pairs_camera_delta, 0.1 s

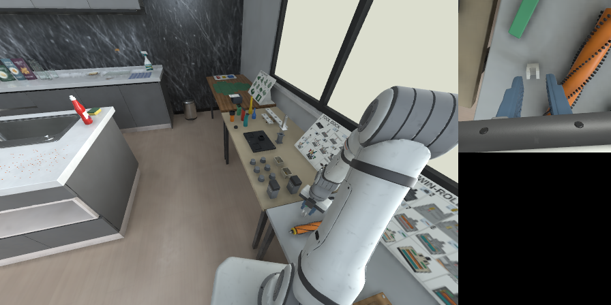R 365 268 716, 0 75 67, 63 51 -58, 28. Base. Camera 735, 0 -75 -66

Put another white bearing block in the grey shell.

position x=+1 y=+7 z=+10 rotation rx=+0.0 ry=+1.1 rz=+1.0 | base forward=+0 left=+0 turn_left=+0.0
